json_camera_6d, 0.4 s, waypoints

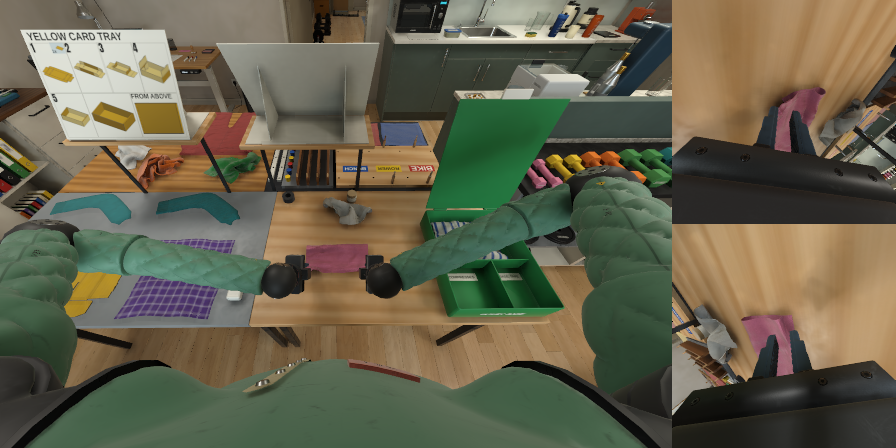R 112 157 775, -5 7 100, 0 100 -7, 18. L -106 156 771, 18 7 98, 1 -100 7, 18. Base. Head 0 52. Camera 763, 0 -61 -79
{"right": {"position": [0.112, 0.157, 0.775], "rotation": [0.999, 0.007, 0.053, -0.003, 0.998, -0.069], "gripper": 0.018}, "left": {"position": [-0.106, 0.156, 0.771], "rotation": [-0.984, 0.005, 0.178, 0.006, -0.998, 0.065], "gripper": 0.018}, "base": [0.000, 0.000, 0.000], "head": [0.002, 0.906]}

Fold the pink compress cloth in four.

{"right": {"position": [0.116, 0.153, 0.750], "rotation": [0.999, 0.011, 0.052, -0.004, 0.991, -0.131], "gripper": 0.018}, "left": {"position": [-0.107, 0.155, 0.747], "rotation": [-0.984, 0.018, 0.179, 0.005, -0.992, 0.128], "gripper": 0.018}, "base": [0.000, 0.000, 0.000], "head": [0.000, 0.905]}
